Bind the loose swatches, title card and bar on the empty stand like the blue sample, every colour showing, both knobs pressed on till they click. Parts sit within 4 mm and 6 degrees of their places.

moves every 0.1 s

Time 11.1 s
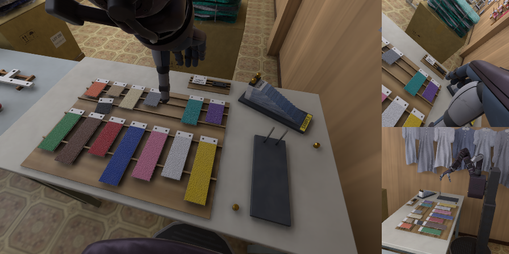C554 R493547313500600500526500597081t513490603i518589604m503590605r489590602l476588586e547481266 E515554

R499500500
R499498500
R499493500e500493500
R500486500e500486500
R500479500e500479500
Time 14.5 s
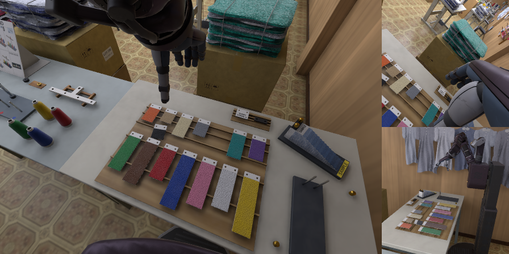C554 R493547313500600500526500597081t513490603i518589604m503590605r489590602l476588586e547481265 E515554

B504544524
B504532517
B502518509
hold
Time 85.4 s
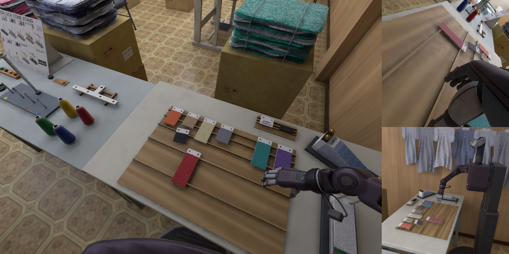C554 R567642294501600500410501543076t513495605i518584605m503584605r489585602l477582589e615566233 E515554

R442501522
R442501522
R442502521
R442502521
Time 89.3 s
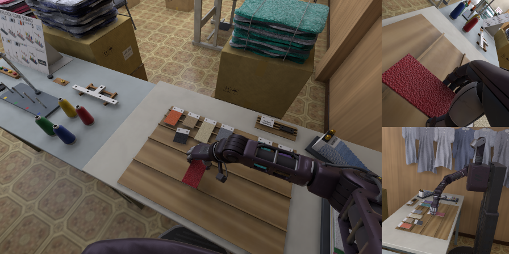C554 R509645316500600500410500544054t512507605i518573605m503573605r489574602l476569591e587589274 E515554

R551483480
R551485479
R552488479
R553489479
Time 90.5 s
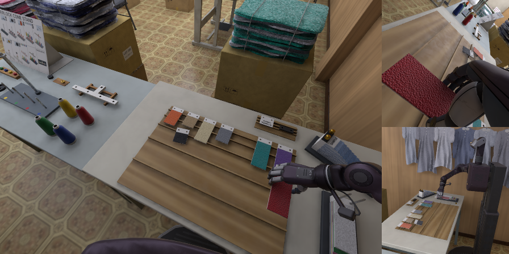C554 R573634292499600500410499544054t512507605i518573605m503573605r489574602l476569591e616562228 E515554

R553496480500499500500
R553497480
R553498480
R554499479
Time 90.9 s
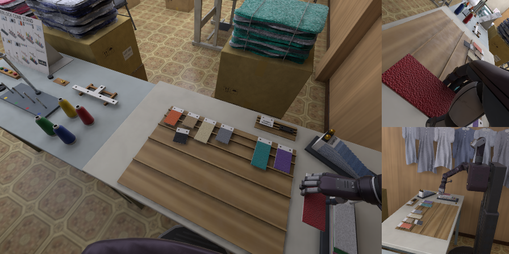C554 R594632284499600500410499543054t512507605i518573605m503573605r489574602l476569591e616556219 E515554

R553500480
R550502481
R541504484
R529505489
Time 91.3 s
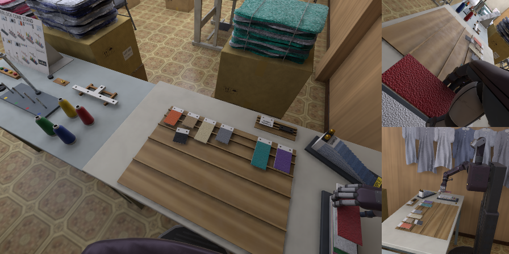C554 R614633276499600501410498543054t512507605i518573605m503573605r489574602l476569591e616555217 E515554

R514504495
hold
R499500500
hold
hold
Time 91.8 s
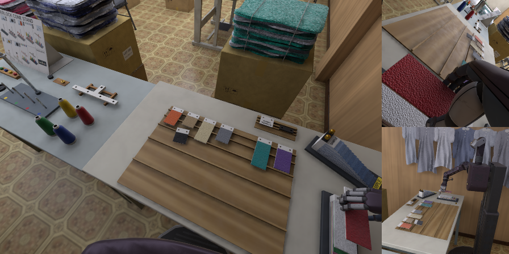C554 R618634275499600500410499543054t512507605i518573605m503573605r489574602l476569591e616556217 E515554

R502499499499500499500
R505499498t499512499
R506499497
R505500497
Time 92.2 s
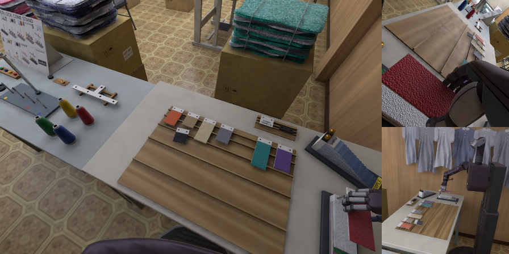C554 R620634274500600499410500543054t512507605i518573605m503573605r489574602l476569591e616556217 E515554

R504501498
R502503499500499499500
R500504500
R499505500
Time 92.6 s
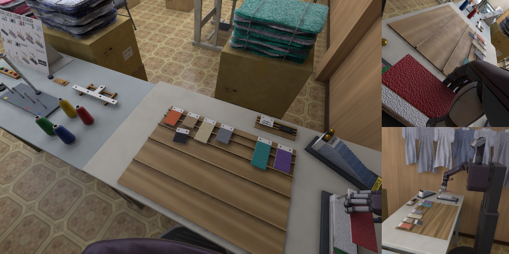C554 R621635273500600499409501542054t512507605i518573605m503573605r489574602l476569591e616556218 E515554

R499506500
R499505500
R500503500
hold
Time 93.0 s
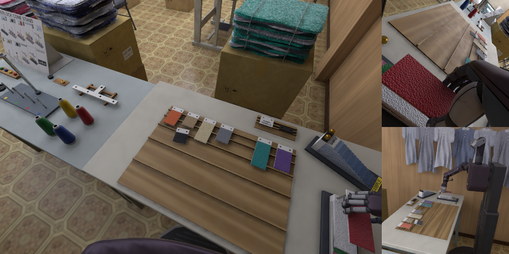C554 R621637273500600499409501542054t512507605i518573605m503573605r489574602l476569591e616557219 E515554

R499500500
hold
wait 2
R499502500
R499506500
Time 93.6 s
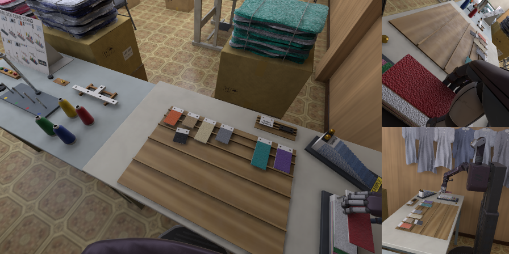C554 R622638273501600499409501542054t512507605i518573605m503573605r489574602l476569591e616557219 E515554

R499513500
R499518501
R499521500e500509512
R499521500
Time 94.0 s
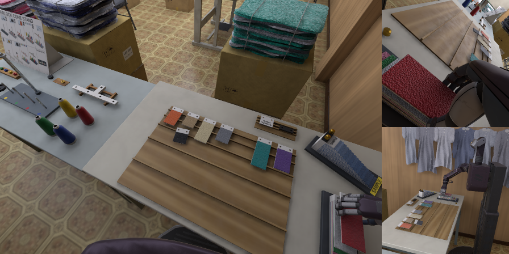C554 R621645273500600499409501542054t512507605i518573605m503573605r489574602l476569591e615561222 E515554

R499517500
R499514500
R499508500t501513499i499493500
hold
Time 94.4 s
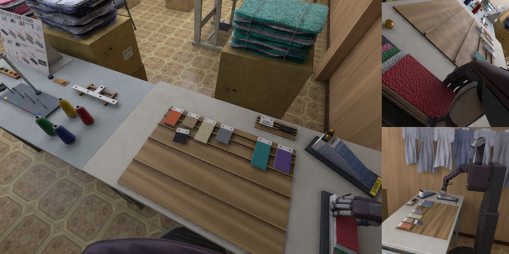C554 R621650273500600499409500542054t512507605i517573605m503573605r489574602l476569591e615564225 E515554

hold
hold
R500499500t500506500i500496500m500498500r500499500
R500498500t499500500i501500500m500499500r501500500
Rt500498500i500502500m500502500r500502500l500502500
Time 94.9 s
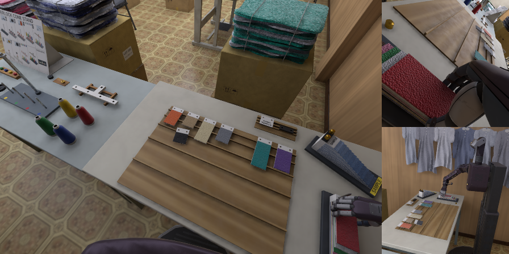C554 R622650273500600499409501542056t512506605i518574605m503574605r490574602l476569591e615564225 E515554

R499497501t500496500i500504500m500504500r500505500l500505500
R498492501t500489500i500511500m500511500r500510500l500511498
R496488504t500489500r500509500l501511497
R488488513t500493500i500505500m500506500
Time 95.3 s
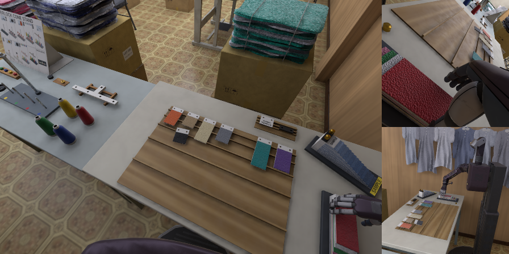C554 R621647274501600499409501542077t512495605i518585605m503584606r490584602l477581589e615562224 E515554

R478490524
R470493534
R465496540500501500500
R463498543
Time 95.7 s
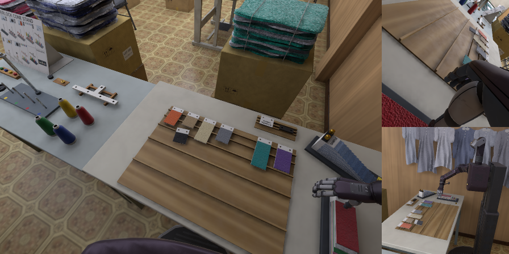C554 R609645288501600499410501543078t512494605i518584606m503584606r490585602l477582588e615563228 E515554

R462500543
R463501543501500501500
R462502543e494509534
R463503543e492508537
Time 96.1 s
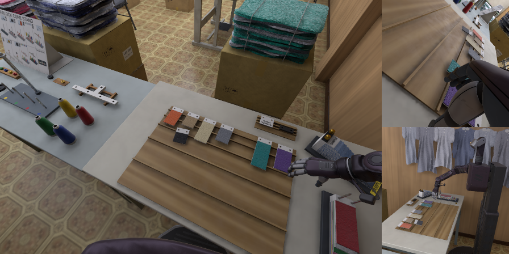C554 R594645305500600500410500543077t512494605i518584606m503584606r490585602l477582588e614567239 E515554

R463504543e489510537
R463505541
R463506542
R464509541
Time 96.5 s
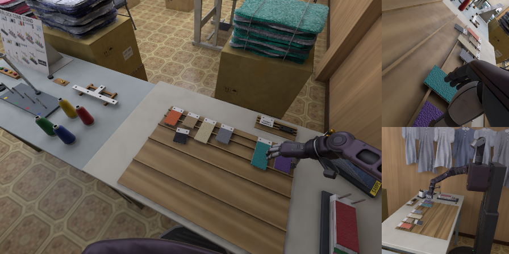C554 R580648322500600499410500543077t512494605i518584606m503584606r490585602l477582588e608572254 E515554

R466512539500501500500
R473514529
R482514518
R491510508
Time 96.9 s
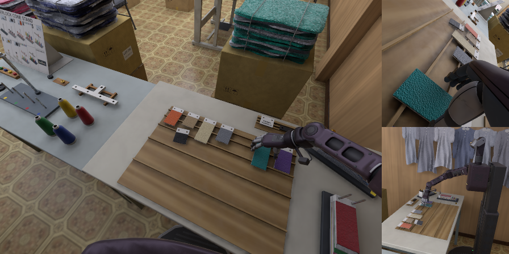C554 R571654332499600499410500544077t512494605i518584606m503584606r490585602l477582588e600578266 E515554

hold
hold
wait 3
Ri500501500r500499500
Rt501498500i501503500m501501500r500484499l500495502
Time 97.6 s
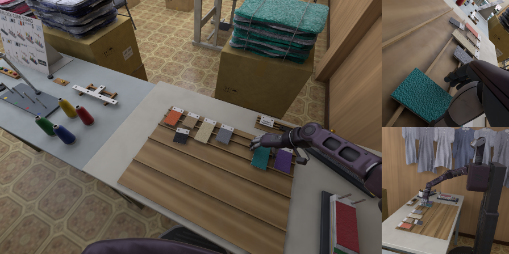C554 R571654332500600499410500544078t512494605i518584606m503584606r490585602l477582588e599579267 E515554

Rt501496499i502504499m502503500r501459486l502473503
Rt500496499i502503499m502505500r502453466l505453486
Rt500497499r502468456l505457464
Ri501503499l502478460
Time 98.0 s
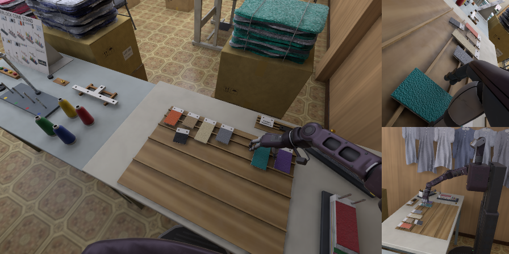C554 R571654332500600499410500544081t513491604i519586605m505589606r491535571l482536576e599579267 E515554

Rl501497476
Rr500500496l501501494
Rt500509501i500494501m500494500l500501498
Rt500516501i500488501m500488500
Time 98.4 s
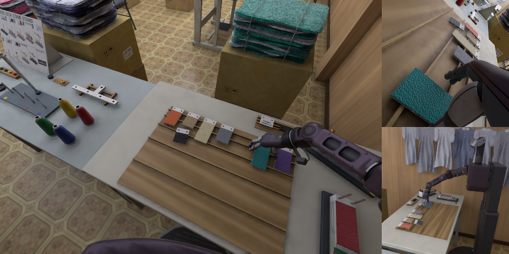C554 R571654332500600499410500544081t513492604i520587605m505588606r492534556l482532552e599579267 E515554

Rt500515501i500488501
Rt500510500i500493499m500489500
Ri500494499m500496500
Ri500498500m500495500
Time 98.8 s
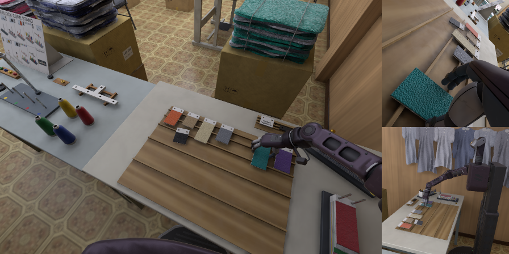C554 R571654332500600499410500544055t513507605i520574606m505575606r492534556l482533551e599579267 E515554

Ri500497500m500496500
Rt500505500i500501500m500498500r500500499l501500499
Rt499500500i500498500m500498500r500500499
Rt500504500i500499500m500498499
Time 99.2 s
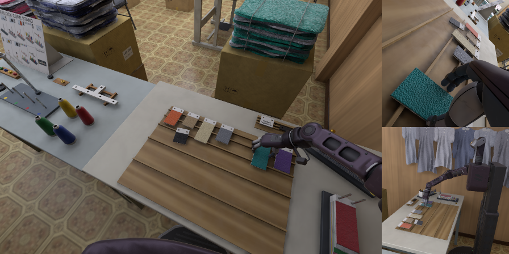C554 R571654332500600499410500544050t513510605i520572606m505571606r492534555l482533550e599579267 E515554

R499500500t500498500i500498500m500499500r500500501
R499506500r500500501
R499511499
R499509499
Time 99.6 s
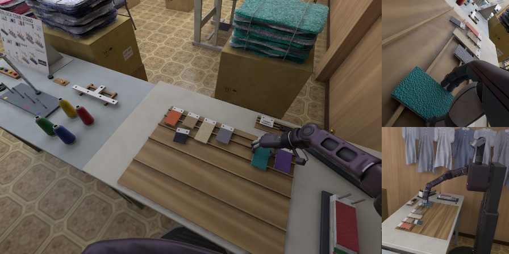C554 R571656333500600500410500544051t513508604i520571606m505571606r492534556l483533550e598580268 E515554

hold
R500507499
R500507499500500500500m500499499
Ri500499499
R500506498
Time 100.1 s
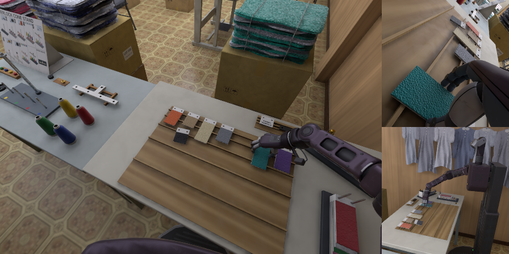C553 R571656333500600500410500544052t513507604i520571605m505571605r492534556l483533550e598580268 E515554

hold
Rt500502500
Rt500502501
Rm500499501
Rt500502501i500499501
R500505499t500489501i500512501m501512501
R500503499t500485500m501516500
R500502499t500484498i500512499m500513499
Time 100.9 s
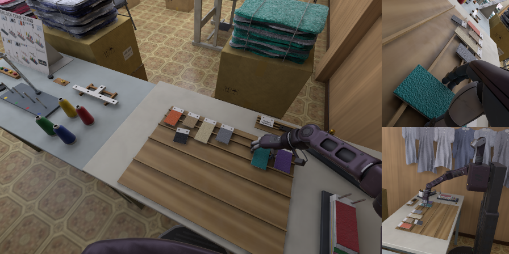C554 R571657332500600500410501544070t512498605i520581606m506581606r492534556l483533550e598581268 E515554

R499496499t500495499i500504499m500504499
R498493499t501500500
R498492499t500503500m500498500
R499493500t500502500
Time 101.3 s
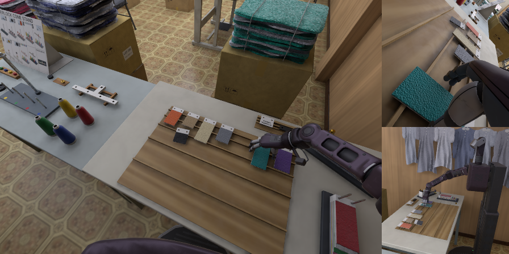C554 R571655332500600500410500544078t513494604i520584605m506585605r492534556l483533550e599580267 E515554

hold
hold
R499499499
hold
R499501499t500507500i500493500m500494500e500497502
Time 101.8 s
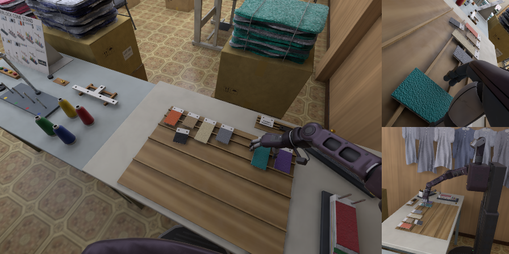C554 R571654332500600500410500544077t513495604i520584605m506584605r492534556l483533550e599579267 E515554

R499506500t500513500i500487500m500488500
R498511500i500488500m500488500
R498510499t500505500i500498500m500497500r500500499
R499504500i500499500m499500500r500500499
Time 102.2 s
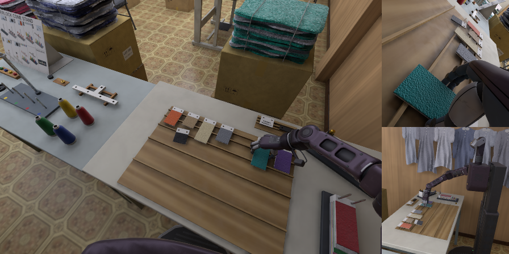C554 R571657332500600500410500544057t513505604i520574605m506574605r492534555l483533550e598580268 E515554

Rt500507500i500497500m500498500
Rt500511500i500494500m500495500r500500498l500500498
Rr500500497
Ri499494500m500495499l500500498
Rr500500498l500500498
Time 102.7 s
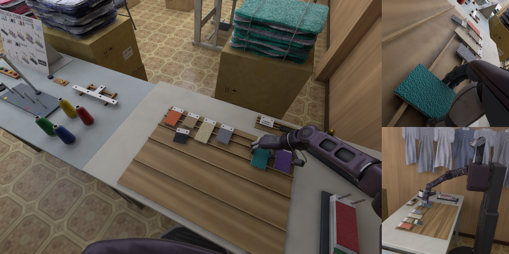C554 R571658332500600500410500544054t512506604i520573605m506573605r492534552l482533547e597580268 E515554

Rt501510499r500500498
Rt501510500r500500498l501500498
hold
Rr500500498l500501498
R500493498
R502482496
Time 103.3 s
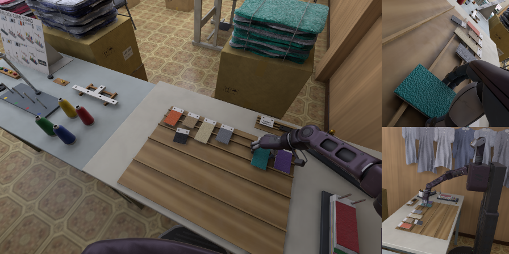C554 R571656332500600500410500544054t513506605i520573605m505573605r492533549l482534544e598580268 E515554

R509471488i500495500r500501498l500501499
R518464475
R526465464
R531470458
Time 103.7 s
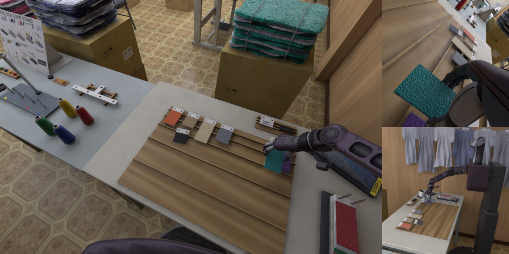C554 R579643322500600500410500544054t513506605i520573605m506573605r492534548l482535544e607572257 E515554

R533476455r499501499l500500499
R534480453e518478454
R535484452
R536487452
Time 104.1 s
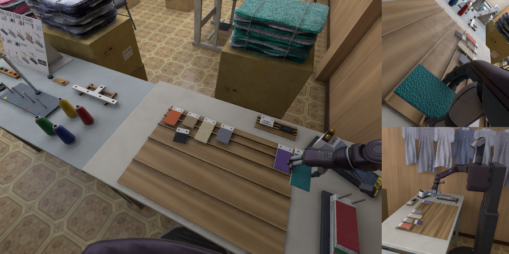C554 R593635304500600500410500544054t513506605i520573605m506573605r491535547l482535543e615563239 E515554

R537490451499499500500
R537492451
R536494452
R536497452
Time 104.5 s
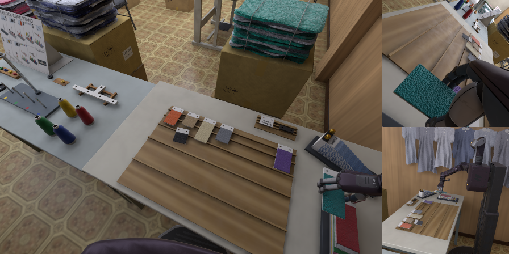C554 R608632285500600500410500543054t513506605i520573605m506573605r491535547l482535543e616557223 E515554

R532501458
R524505467
R514505480
R506503491
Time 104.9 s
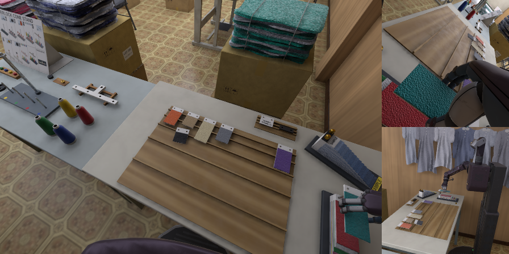C554 R617634273500600500410500543054t513506605i520573605m506573605r491535547l482535543e615554216 E515554

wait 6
R499500501
hold
hold
hold
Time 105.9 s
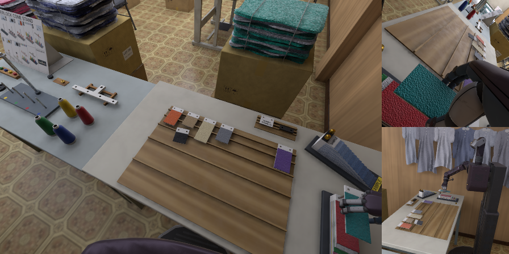C554 R617634273500600500410500543054t513506605i520573605m506573605r491535547l482535543e616554216 E515554

R501499499
R504499497499500500500
R505499496
R505500496499500500500
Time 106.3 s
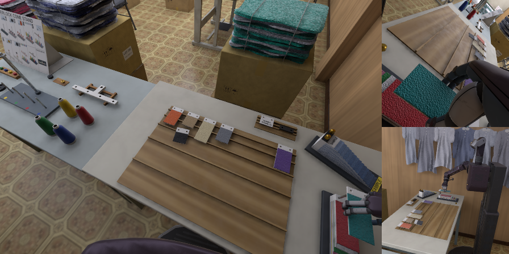C554 R619634272500600499410500543054t513506605i520573605m506573605r491535547l482535543e616554216 E515554

R504501497499501500500
R502503498
R500504499
R499505500
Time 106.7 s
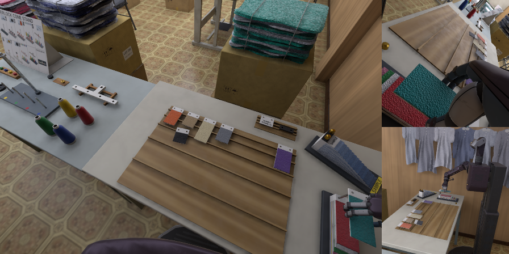C554 R620635271500600498410500544054t513506605i520573605m506573605r491535547l482535543e616555217 E515554

R499506500
R499506500
hold
hold
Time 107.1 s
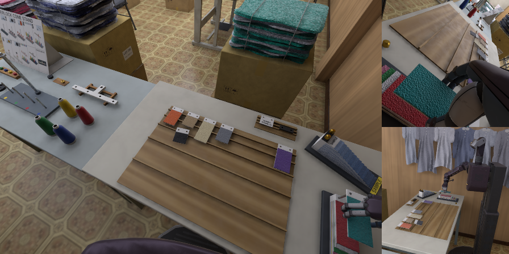C554 R620637271500600498410501544054t513506605i520573605m506573605r491535547l482535543e616556218 E515554

hold
R499502500t501512499i500494500m499495500r500501500
R499506501t502516499i500492500m499493500
R499511501
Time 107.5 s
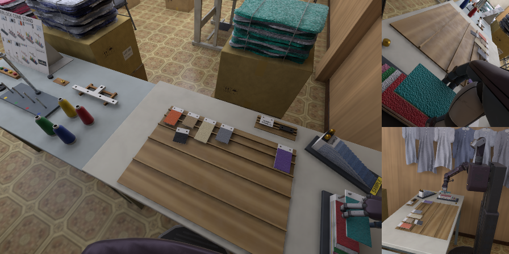C554 R620639271500600498410501544054t513507605i520573605m505573605r491536547l482535543e616556218 E515554

R499516500t501516498i499491500
R499519500
R499520500
R500517500
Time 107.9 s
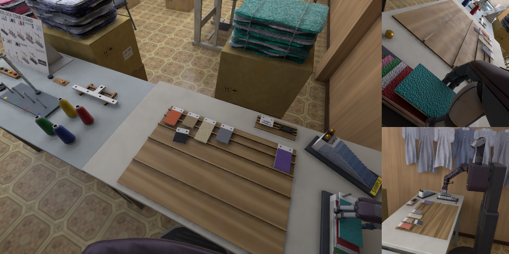C554 R620647271499600498410500544054t513507604i520573605m505573606r491536547l482535543e616560221 E515554

R499512500
R499507500
hold
hold
Rt500515499i500492500
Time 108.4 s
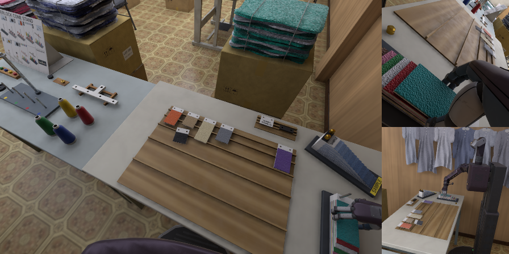C554 R620649271500600498410501544054t513507604i520573605m505573606r491536547l482535543e616562223 E515554

Rt500511500i500494500m500495500
R499500501t500504500i500498500m500498500
R499499501t500499500i500501500m500501500
R499498500t500497500i500503500m500503500
R499496500t500496500i500505500m500505500
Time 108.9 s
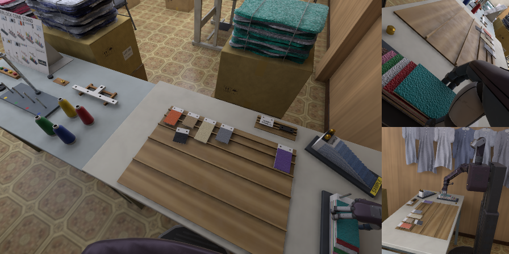C554 R620649271500600498410501544058t513504604i520575605m505575606r491536547l482535543e615562223 E515554

R499489500t500487499i499510500m500512499r500500503l500499503
R498482501t500490500i500509500m500509500r500499503
R492481506t500494500r500498506l501498505
R483485513i500501500r500499503l500500503
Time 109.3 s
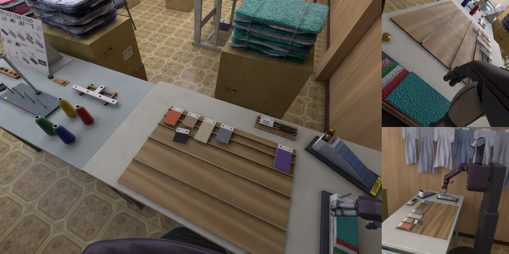C554 R618643273500600498410501544079t513494604i520585605m505585606r491534552l482533547e616559220 E515554

R471491524r500500503l500500503
R461495532r500500502e501501513
R455497538
R453498539r500500502l501500501
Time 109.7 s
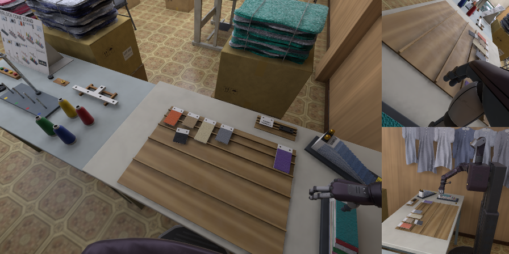C554 R603641285500600498410501544078t513494604i520584605m505585606r491534554l481533549e616559224 E515554

R453499538
R453499538501500500500r500500501
R452500538l500499501
R453501538e494511537
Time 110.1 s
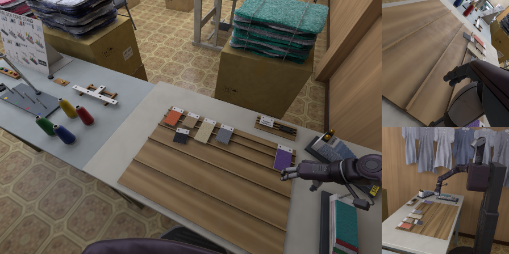C554 R585642300500600498410501544078t513494604i520584605m505585606r492534555l482533550e615564235 E515554

R453501539e492509540
R453501538e489509541
R453502538501500500500e486510542
R453503538e483509542
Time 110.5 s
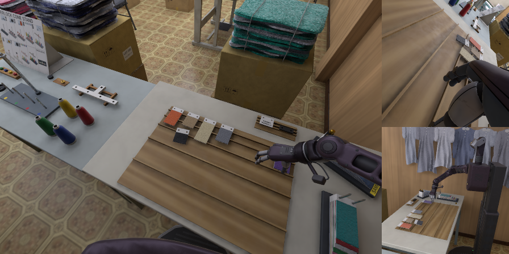C554 R567642315500600498410501544078t513494604i520584605m505585606r492534555l482532550e611567251 E515554

R453503538e479510544
R453503537e476509543
R454504537e472509542
R454504537501500500500e469509540
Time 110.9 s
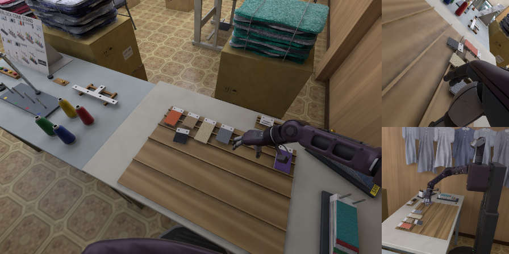C554 R549644330500600498410501544078t513494604i520584605m505585606r492534555l482532550e601571269 E515554

R454504537e465509539
R453506537e460510539
R453507538
R454508538
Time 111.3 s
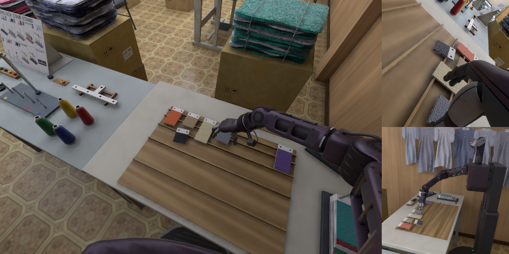C554 R530647345500600498410500544078t513494604i520584605m505585606r492534555l482532550e585575284 E515554

R455510536
R458513534502500500500
R466515526
R477516518
